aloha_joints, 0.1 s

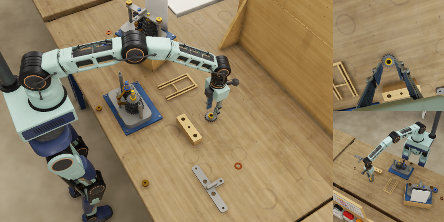R joints 22 73 -4 45 4 63 -24, 655 -263 65, 0 0 -100, 0 -100 0, 42. Torso joints 451. Base. Camera 28 -932 1301, 29 50 -81, 87 -50 0
[0.375, 1.277, -0.061, 0.780, 0.068, 1.091, -0.428, 0.31, 0.451, 0.000, 0.000, 0.000]

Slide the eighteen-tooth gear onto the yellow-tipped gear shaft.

[0.378, 1.316, -0.060, 0.763, 0.069, 1.070, -0.429, 0.31, 0.451, 0.000, 0.000, 0.000]
